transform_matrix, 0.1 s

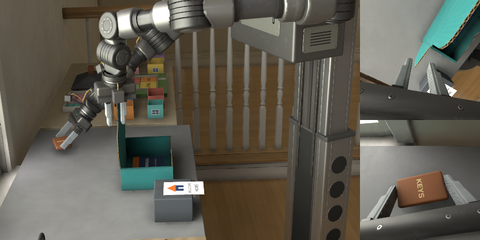R 653 -483 37, 73 -5 -69, -8 -100 0, 89. L 577 -57 249, -1 -14 -99, -100 8 0, 30. Base. Camera 1052 1465 863, -38 -85 -36, -91 42 -3
right matrix: 0.684 -0.077 0.725 0.653 -0.054 -0.997 -0.055 -0.483 0.728 -0.002 -0.686 0.037; gripper: 0.089
left matrix: -0.082 -0.997 -0.011 0.577 -0.986 0.083 -0.143 -0.057 0.143 -0.001 -0.990 0.249; gripper: 0.030
base: 0.000 0.000 0.000

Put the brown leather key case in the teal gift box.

right matrix: 0.683 -0.075 0.726 0.648 -0.054 -0.997 -0.053 -0.483 0.728 -0.003 -0.685 0.056; gripper: 0.079
left matrix: -0.082 -0.997 -0.010 0.577 -0.986 0.083 -0.142 -0.057 0.143 -0.002 -0.990 0.249
base: 0.000 0.000 -0.001
